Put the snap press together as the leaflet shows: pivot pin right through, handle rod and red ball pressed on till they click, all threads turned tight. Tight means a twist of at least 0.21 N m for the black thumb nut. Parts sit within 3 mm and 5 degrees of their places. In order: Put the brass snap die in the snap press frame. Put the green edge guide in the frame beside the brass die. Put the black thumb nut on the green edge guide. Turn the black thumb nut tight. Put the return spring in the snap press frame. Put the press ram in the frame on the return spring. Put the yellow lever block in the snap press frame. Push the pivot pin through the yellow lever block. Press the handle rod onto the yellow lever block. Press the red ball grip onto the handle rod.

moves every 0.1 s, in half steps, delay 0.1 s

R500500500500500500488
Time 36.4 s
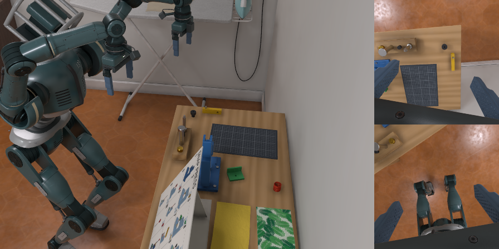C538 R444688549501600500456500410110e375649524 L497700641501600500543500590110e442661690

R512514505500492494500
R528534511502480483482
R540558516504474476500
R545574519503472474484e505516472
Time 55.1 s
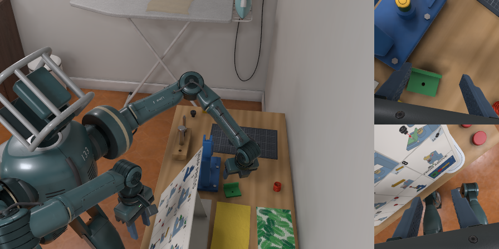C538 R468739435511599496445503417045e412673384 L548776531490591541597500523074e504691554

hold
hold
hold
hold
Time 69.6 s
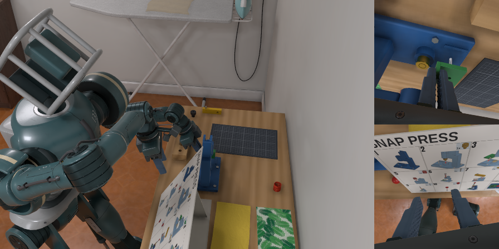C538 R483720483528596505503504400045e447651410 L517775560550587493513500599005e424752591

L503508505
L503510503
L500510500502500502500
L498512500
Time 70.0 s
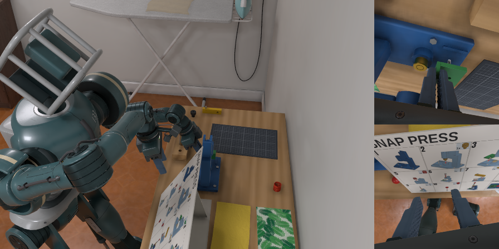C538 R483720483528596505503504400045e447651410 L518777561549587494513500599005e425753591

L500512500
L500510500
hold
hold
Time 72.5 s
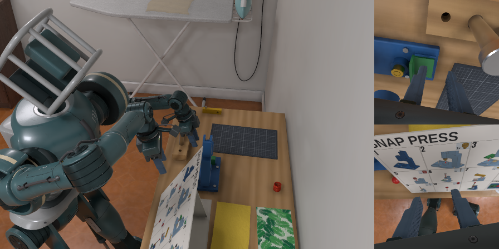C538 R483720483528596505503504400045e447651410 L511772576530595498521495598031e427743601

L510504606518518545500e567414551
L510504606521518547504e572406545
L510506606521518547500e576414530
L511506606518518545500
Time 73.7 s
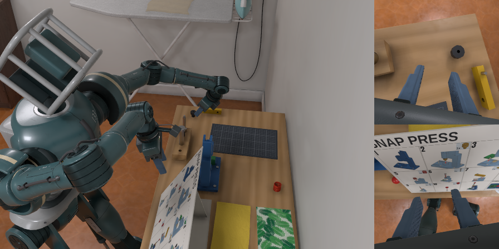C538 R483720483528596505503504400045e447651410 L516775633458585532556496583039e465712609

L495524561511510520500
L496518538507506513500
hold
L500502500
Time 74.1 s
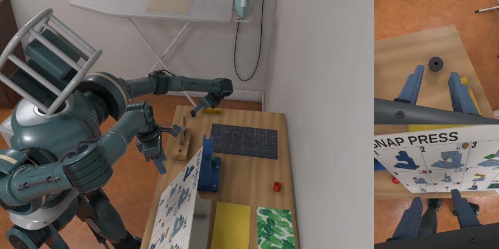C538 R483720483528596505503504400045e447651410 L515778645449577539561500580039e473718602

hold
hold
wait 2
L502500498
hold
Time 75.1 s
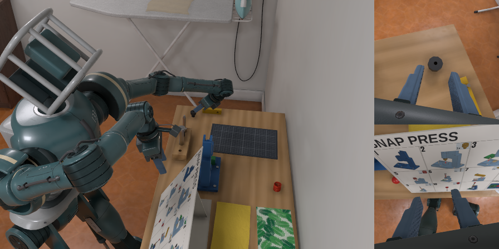C538 R483720483528596505503504400045e447651410 L515779644449577539561500579039e473719602

L470538521
L481528515
L488518509
L493510506
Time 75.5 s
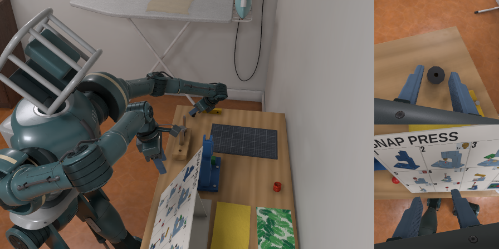C538 R483720483527596505503504400045e447651410 L509786648449576540562500579039e470720603

L497506503
L498504500500500500461
L498502500
hold
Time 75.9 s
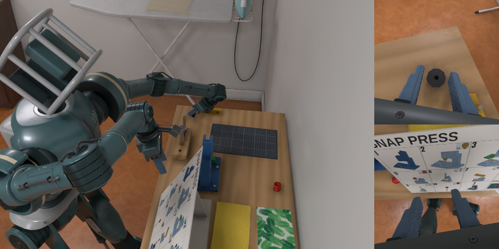C538 R483720483528596505503504400045e447651410 L508787649449576540562500579034e469721603

hold
hold
hold
L500496500
L500484500
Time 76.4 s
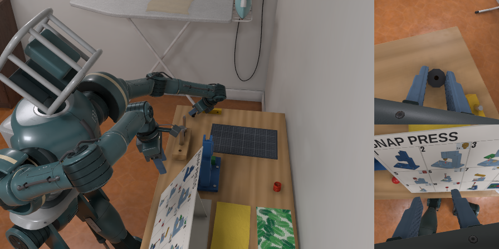C538 R483720483528596505503504400045e447651410 L508787649449576540562500579026e469721604

L502470500500502500500
L511454493500514498500
L517444484500528500500
L519444477500540500500
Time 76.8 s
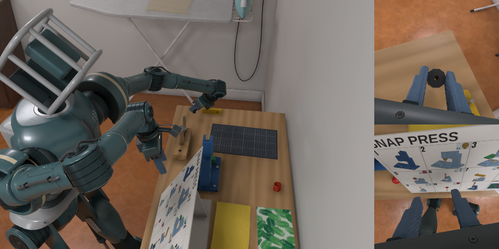C538 R483720483527596505503504400045e447651410 L510780648453576544567499574026e467716607

L522450470498548500500
L524460462498556500500e519350502
L521472458498558502500e527356484
L513478466498556500500e518386478
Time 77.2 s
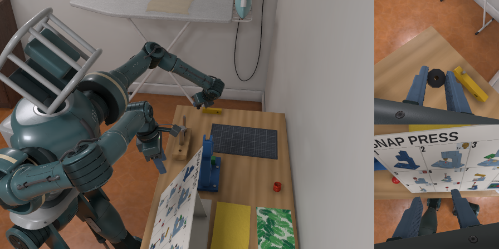C538 R483719483528596505503504400045e447651410 L515770641472576559590499543026e466692611

L511484469498556500500
L513484468498556500500
L515486466498558500500
L517488465498558500500
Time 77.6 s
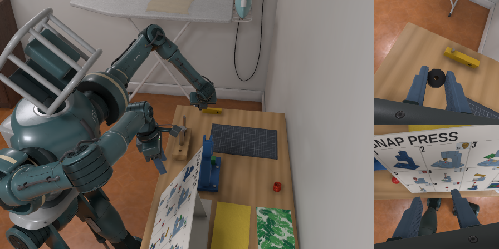C538 R483720483527596505503504400045e447651410 L518766634498576565600500503026e468671607

L515488466500558500500
L514490464500558500500
L514492462500558500500
L512492462498558500500
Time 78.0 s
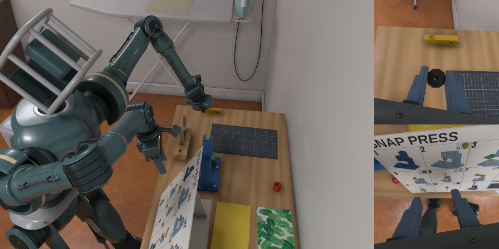C538 R483720483528596505503504400045e447651410 L521764626526576559591500460026e466661604

L513494464498558500500
L512494462500558498500
L510496461500558498500
L510496461500558500500
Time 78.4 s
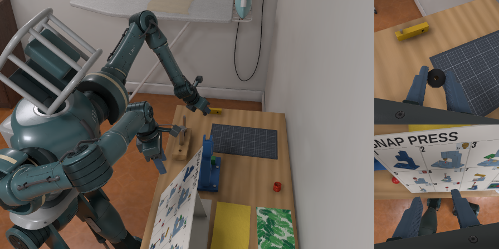C538 R483720483527596505503504400045e447651410 L523762618549576543566500425026e461655603

L510496461500558500500
L509496459500558500500
L507496457498558500500
L505498458498558500500
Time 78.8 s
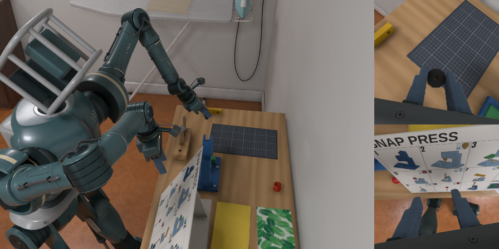C538 R483720483527596505503504400045e447651410 L525762610562576518528500404026e454655606

L505498458500558498500
L504500456500558498500
L503500456500558500500
L500500455500558500500
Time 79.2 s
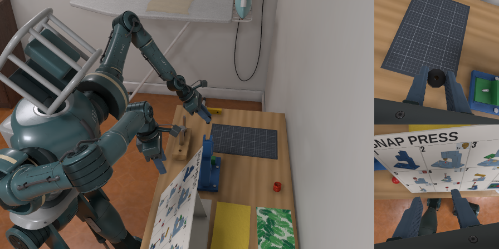C538 R483720483527596505503504400045e447651410 L526761600564576490485500401026e445660611

L500500455500558500500
L500502455500558500500
L498504453500558500500
L498506453498558500500
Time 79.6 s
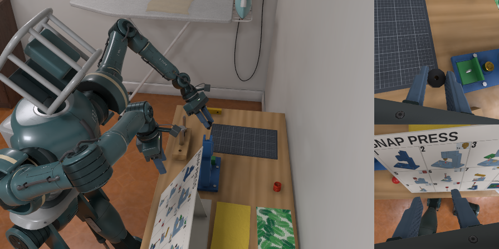C538 R483720483527596505503504400045e447651410 L526762590554576464444501417026e439670616

L495508452498558500500
L494512448500558500500
L494516444500558500500
L495522442500554500500
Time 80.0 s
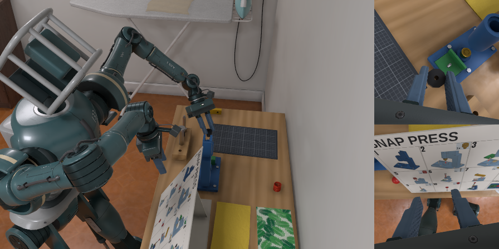C538 R483720483528596505503504400045e447651410 L525764579533576445414500449026e444679617

L495528442500550500500
L496538444500544500500
L495542450498534500500
L497528468500520500500
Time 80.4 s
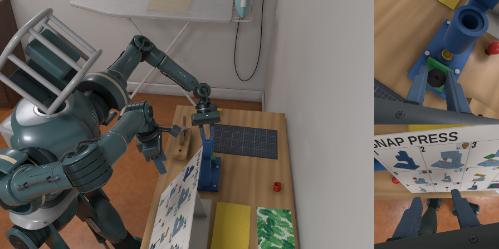C538 R483720483528596505503504400045e447651410 L524771567512576436402500482026e455687616

hold
L500500500
hold
hold
hold
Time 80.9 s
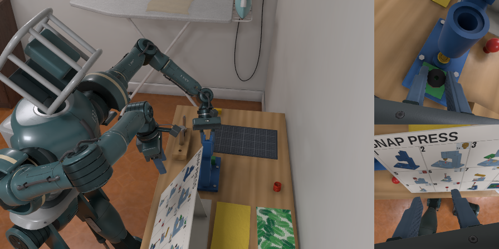C538 R483720483528596505503504400045e447651410 L524773564508576436401500488026e459690615

hold
L500498502
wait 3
L500508500
L502514502498500498500
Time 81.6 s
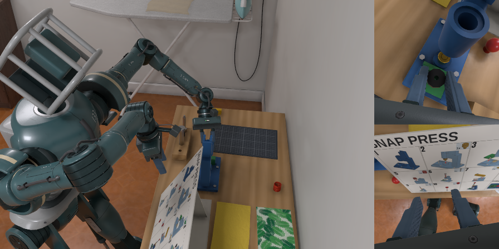C538 R483720483528596505503504400045e447651410 L524773565508576436401500487026e458690615

L502514502
L500508500
L500510498
L500512498
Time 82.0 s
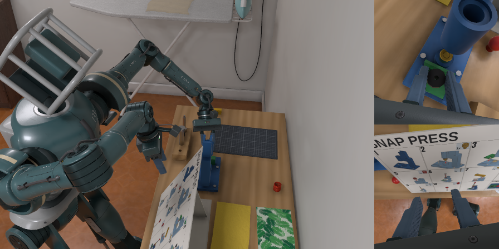C538 R483720483528596505503504400045e447651410 L524776565509576435401501487026e459691614

L500510500
hold
hold
hold
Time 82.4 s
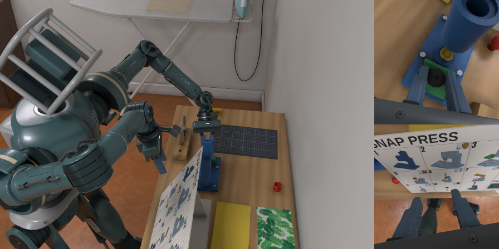C538 R483720483528596505503504400045e447651410 L524777565509576435401501487026e460691614

L500506500
L500510500
L500514500
L500514500
hold
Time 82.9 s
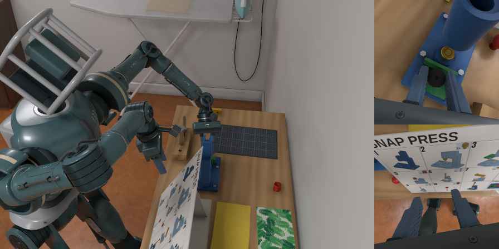C538 R483720483528596505503504400045e447651410 L524779565509576435401501487026e461692614

L500504500500500500510
L500502500500500500508
hold
hold
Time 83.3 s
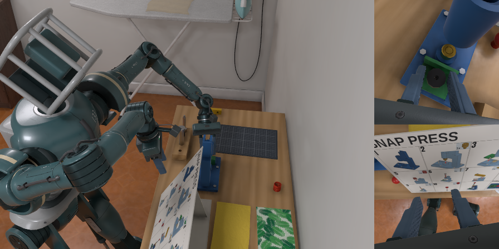C538 R483720483528596505503504400045e447651410 L524781565509576435401501488035e462693613

L500496500
L500484500
L504472499
L519478494
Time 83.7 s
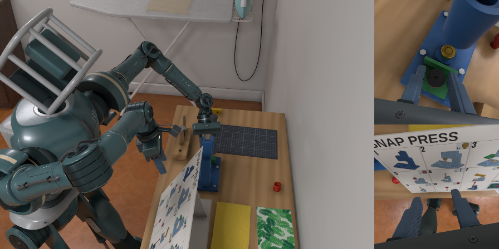C538 R483720483527596505503504400045e447651410 L524779565509576435401501487034e461692614

L532494489
L513506495
L488510509
L492506526
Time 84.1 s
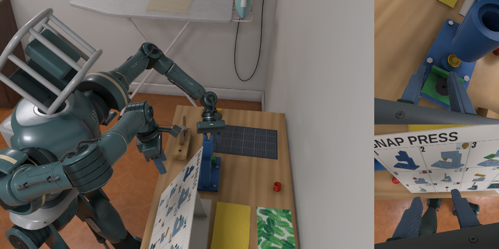C538 R483720483527596505503504400045e447651410 L528777563509576435401501488034e463693613

L510504535
L530506514
L534506486
L515506466
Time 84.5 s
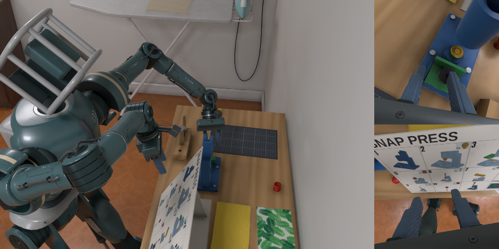C538 R483720483528596505503504400045e447651410 L529777568509575435401501488035e463694613

L487504462
L466504485
L462504515
L486504536
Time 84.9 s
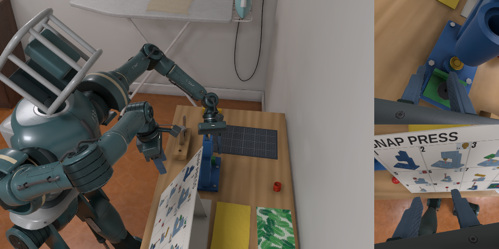C538 R483720483527596505503504400045e447651410 L529777562509576435401501488034e463694613

L515504540
L534504515
L535506484
L514504464
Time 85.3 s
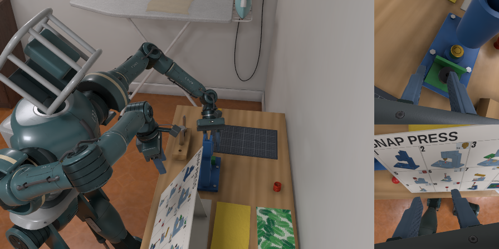C538 R483720483528596505503504400045e447651410 L529777568509575435401500488034e463694613

L487504460
L466504485
L462504515
L486504536
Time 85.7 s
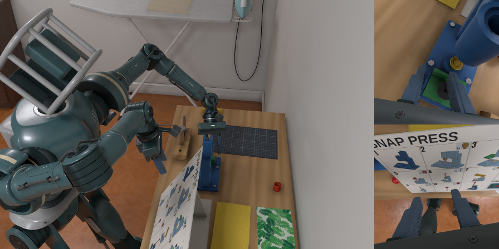C538 R483720483528596505503504400045e447651410 L528777562509576435401501488034e463694613

L515504540
L534504515
L538506485
L514504464
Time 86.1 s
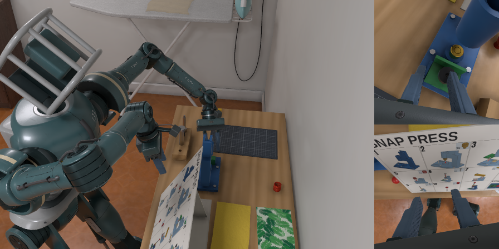C538 R483720483528596505503504400045e447651410 L529777568509576435401501488034e463694613

L487504462
L466504485
L462504515
L486504536
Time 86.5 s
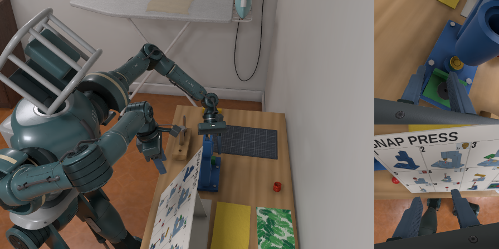C538 R483720483528596505503504400045e447651410 L528778562509576435401501488034e463694613

L515504540
L536504514
L538504485
L515504466
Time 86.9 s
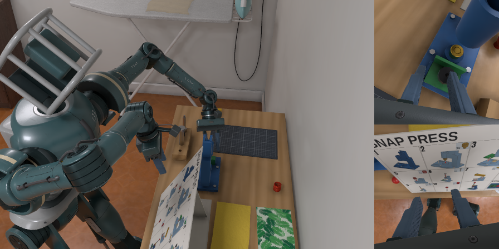C538 R483719483528596505503504400045e447651410 L529778568509576435401500488034e463694613

L485504462
L466504485
L464504514
L487504534
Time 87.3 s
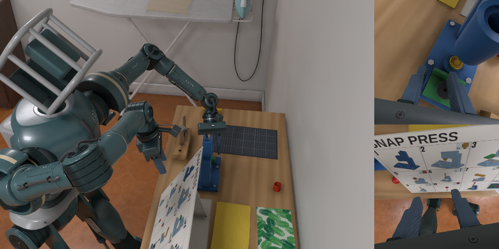C538 R483720483528596505503504400045e447651410 L528778562509576435401501488034e463693613

L515504540
L535504517
L538504487
L515504466
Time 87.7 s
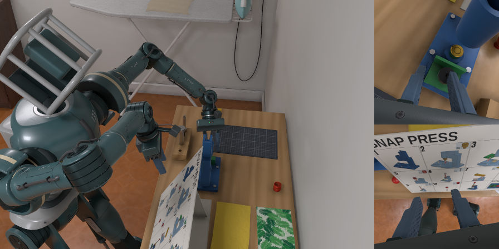C538 R483719483528596505503504400045e447651410 L529778568508576435401500488034e463694613

L487504460
L468504485
L464504514
L487504536
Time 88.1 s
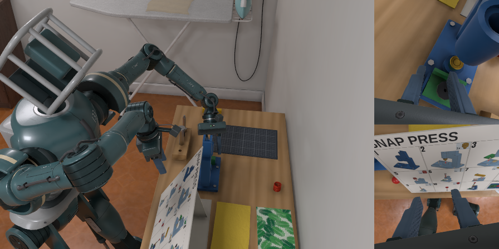C538 R483720483528596505503504400045e447651410 L528778562509576435401501488034e463694613

L515504540
L535504517
L536504488
L514504472
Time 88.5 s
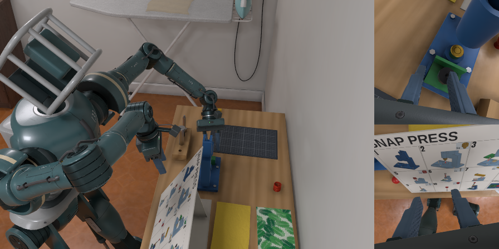C538 R483719483528596505503504400045e447651410 L529778568508575435401500488035e463694613

L489504470
L483504481
L490504492
hold
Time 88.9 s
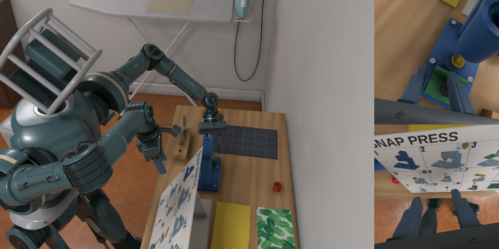C538 R483720483528596505503504400045e447651410 L530778563509576435401501487034e464694612

hold
L485504505
L474504514
L486504530
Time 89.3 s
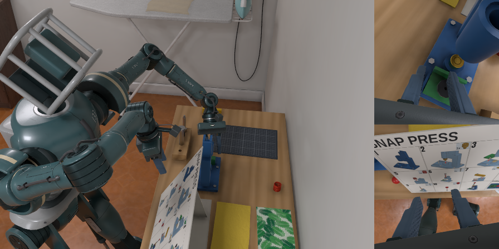C538 R483720483528596505503504400045e447651410 L529778563509576435401501487034e463694613

L510504535
L532504515
L536504488
L515504468
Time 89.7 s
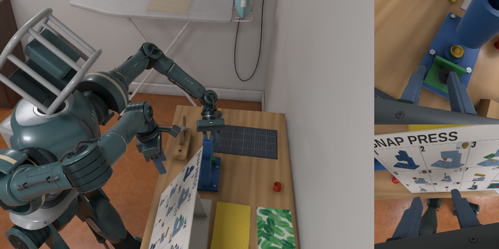C538 R483719483528596505503504400045e447651410 L529778568509576435401500488034e464694613

L487504462
L468504485
L464504514
L487504536
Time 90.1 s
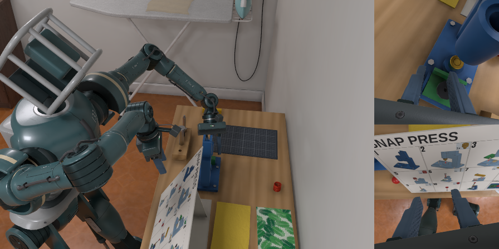C538 R483720483528596505503504400045e447651410 L528778562509576435401501488034e463694613

L515504540
L535504517
L538504487
L517504465
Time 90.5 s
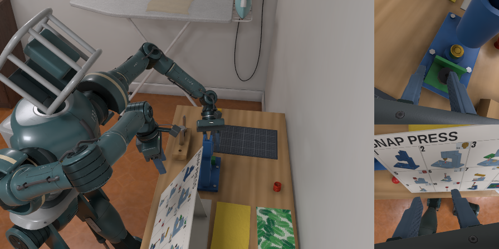C538 R483719483528596505503504400045e447651410 L529778568508575435401500488035e464694613

L488504464
L466504487
L463504517
L487504536
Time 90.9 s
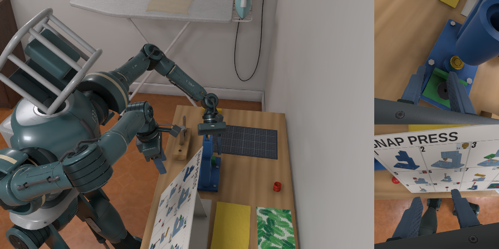C538 R483720483528596505503504400045e447651410 L528778562509576435401501488034e464694613

L515504540
L535504519
L539504491
L520504469
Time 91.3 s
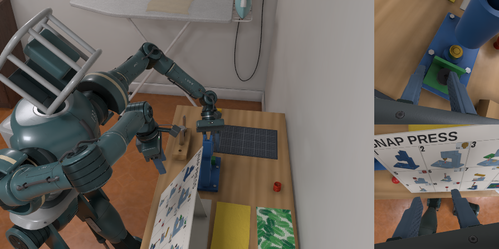C538 R483719483528596505503504400045e447651410 L529778567508575435401500488035e464694612

L491504459
L469504480
L464504512
L485504534
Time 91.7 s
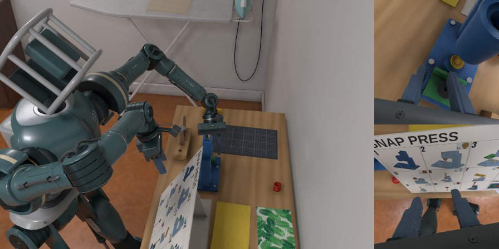C538 R483720483528596505503504400045e447651410 L528778562509576436401501488034e464694613

L514504542
L535504519
L539504491
L520504469
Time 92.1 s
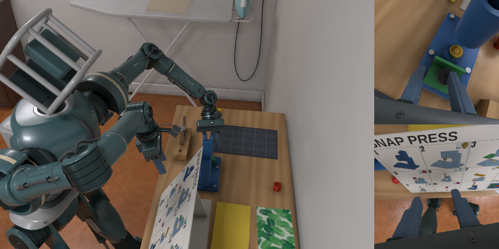C538 R483719483528596505503504400045e447651410 L529778567508575435401500488035e464694612

L493504459
L475504481
L474504512
L482500518
